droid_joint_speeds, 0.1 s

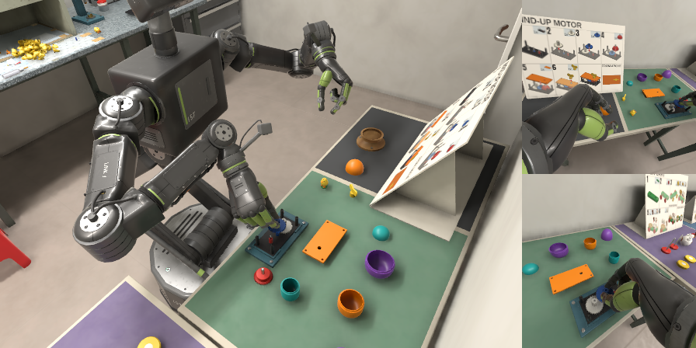R joints 76 56 -72 136 -139 108 -45, 452 -230 65, 43 23 -87, 51 -86 2, 0, tips 16 37 124, 16 59 125, 7 44 66, -10 42 58, -22 40 53. L joints 50 49 -24 126 74 -77 68, 441 120 153, -4 -68 -73, -100 7 -1, 8, tips 15 -31 124, 15 -64 126, 6 -44 74, -10 -40 66, -22 -39 60. Torso joints 260. Camera 709 -695 683, -39 64 -67, 88 47 -6

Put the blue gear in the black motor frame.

[0.14, 0.05, -0.22, 0.00, 0.01, -0.11, 0.09, 1.00, 0.000, 0.000, 0.000, 0.000, 0.000, 0.000, 0.000, 0.000, 0.000, 0.000, 0.000, 0.000, 0.000, 0.000, 0.000, 0.03, -0.01, 0.00, -0.01, 0.01, -0.02, 0.01, 0.91, 0.000, 0.000, 0.000, 0.000, 0.000, 0.000, 0.000, 0.000, 0.000, 0.000, 0.000, 0.000, 0.000, 0.000, 0.000, -0.008]
